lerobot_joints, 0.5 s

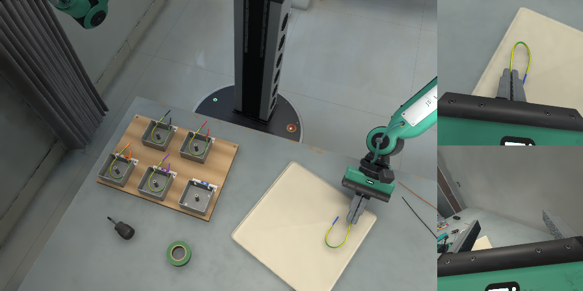R joints 30 25 1 126 -111 67 -10, 585 -181 536, 66 75 -8, 75 -66 -2, 110. L joints 19 78 -72 103 -30 -28 -66, 483 508 42, 77 2 -64, 3 -100 0, 2. Torso joints 781. Camera 873 369 915, -43 -26 -86, -45 89 -5
{"right_j1.pos": 29.9, "right_j2.pos": 24.5, "right_j3.pos": 1.2, "right_j4.pos": 126.2, "right_j5.pos": -111.5, "right_j6.pos": 67.1, "right_j7.pos": -9.5, "right_grip.pos": 100, "left_j1.pos": 18.7, "left_j2.pos": 78.3, "left_j3.pos": -71.7, "left_j4.pos": 103.4, "left_j5.pos": -29.8, "left_j6.pos": -28.1, "left_j7.pos": -65.5, "left_grip.pos": 2, "t1.pos": 781.4}

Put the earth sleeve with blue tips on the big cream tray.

{"right_j1.pos": 30.0, "right_j2.pos": 24.6, "right_j3.pos": 1.2, "right_j4.pos": 126.2, "right_j5.pos": -111.5, "right_j6.pos": 67.1, "right_j7.pos": -9.4, "right_grip.pos": 100, "left_j1.pos": 19.8, "left_j2.pos": 77.3, "left_j3.pos": -73.9, "left_j4.pos": 99.8, "left_j5.pos": -34.2, "left_j6.pos": -26.6, "left_j7.pos": -60.8, "left_grip.pos": 0, "t1.pos": 780.4}
